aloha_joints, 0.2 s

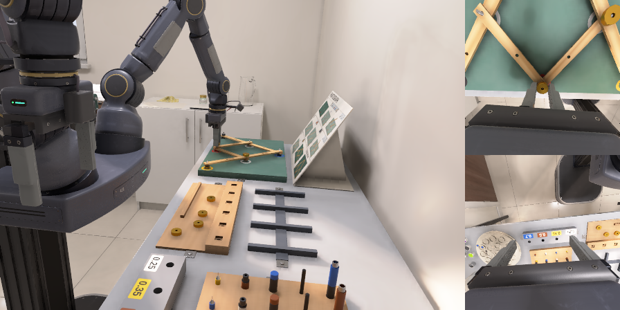R joints 16 -10 -15 113 -21 67 -25, 268 -420 255, 0 0 -100, 0 100 0, 110. L joints 5 31 -49 112 18 32 117, 315 462 60, 0 0 -100, -3 -100 0, 23. Torso joints 531. Base. Camera 543 -799 430, -12 94 -31, 99 14 4
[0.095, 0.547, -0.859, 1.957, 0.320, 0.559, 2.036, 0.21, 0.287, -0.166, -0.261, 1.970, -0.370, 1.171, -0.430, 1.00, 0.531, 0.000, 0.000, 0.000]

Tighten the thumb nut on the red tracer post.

[0.192, 0.497, -0.722, 1.957, 0.154, 0.541, 1.733, 0.00, 0.287, -0.166, -0.260, 1.970, -0.371, 1.170, -0.430, 1.00, 0.531, 0.000, 0.000, 0.000]
